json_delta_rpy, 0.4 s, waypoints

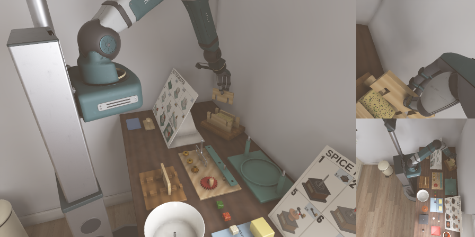R 644 119 1004, 2 -9 -100, 95 30 0, 5, tips 15 36 124, 24 56 125, 7 57 125. Base. Camera -84 -678 1456, 44 75 -50, 86 -51 -2

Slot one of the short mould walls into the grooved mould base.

{"arm": {"position": {"x": -0.1, "y": -1.3, "z": 0.8}, "rotation": {"roll": -0.1, "pitch": -0.3, "yaw": 0.5}, "grip": 0.00, "thumb": {"thumb_x": 1.1, "thumb_y": 14.2, "thumb_z": -4.5}, "index": {"index_x": -1.5, "index_y": -7.2, "index_z": -2.7}, "middle": {"middle_x": -0.5, "middle_y": -5.9, "middle_z": -2.7}}, "base": {"forward": 13.4, "left": 0.1, "turn_left": 0.8}}
